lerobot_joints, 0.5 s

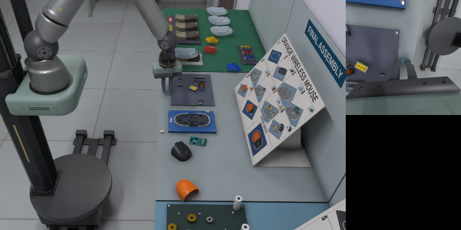R joints -27 36 -25 116 27 33 62, 492 51 826, 0 0 -100, -98 -18 0, 16. Torso joints 497. Base. Camera 494 -1045 1648, 2 75 -66, 100 0 2
{"j1.pos": -26.7, "j2.pos": 36.4, "j3.pos": -24.8, "j4.pos": 116.3, "j5.pos": 27.3, "j6.pos": 33.0, "j7.pos": 62.4, "grip.pos": 14, "t1.pos": 497.0, "forward.pos": 0.0, "left.pos": 0.0, "turn_left.pos": 0.0}

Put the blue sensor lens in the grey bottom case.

{"j1.pos": -26.3, "j2.pos": 37.2, "j3.pos": -24.2, "j4.pos": 116.2, "j5.pos": 27.8, "j6.pos": 32.2, "j7.pos": 62.0, "grip.pos": 14, "t1.pos": 497.0, "forward.pos": 0.0, "left.pos": 0.1, "turn_left.pos": 0.0}
